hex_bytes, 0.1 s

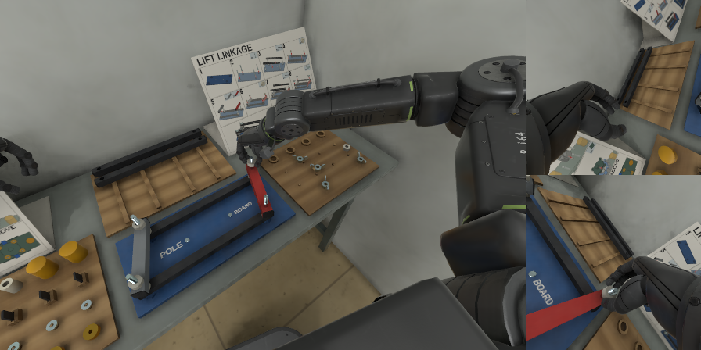R -30 438 416, 0 100 0, -82 0 57, 21, tips 12 22 105, 20 55 105, 4 57 105, -9 36 47, -18 35 43. L -430 317 257, 0 100 0, 2 0 -100, 27, tips 12 -19 105, 20 -59 105, 6 -59 106, -8 -34 55, -17 -32 50. Base. Head -20 50. Camera 541, 0 77 64, 100 0 0

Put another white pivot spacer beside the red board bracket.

74C79B7478017FE82B9C88007E480080082180080081A8008037F18117FA7F9813800800800800800800AAD800800800800800800800800800800800800800800800800800800800800
